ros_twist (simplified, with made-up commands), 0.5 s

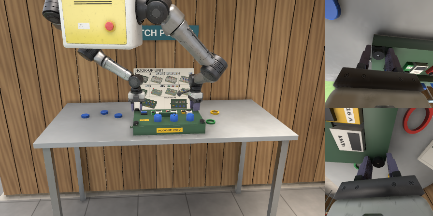R 440 -379 77, 0 -1 -100, 86 51 0, 38. L 349 -35 77, 0 1 -100, 18 -98 -1, 38. Base. Camera -1127 -470 614, 93 17 -33, 19 -98 0

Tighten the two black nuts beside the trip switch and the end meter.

right_twist: {linear: {x: 0.001, y: 0.000, z: 0.000}, angular: {x: 0.01, y: 0.00, z: 2.02}}
right_gripper: {position: 0.038}
left_twist: {linear: {x: 0.001, y: 0.000, z: 0.000}, angular: {x: 0.00, y: 0.01, z: 2.02}}
left_gripper: {position: 0.038}
cmd_vel: {linear: {x: 0.000, y: 0.000}, angular: {z: 0.000}}
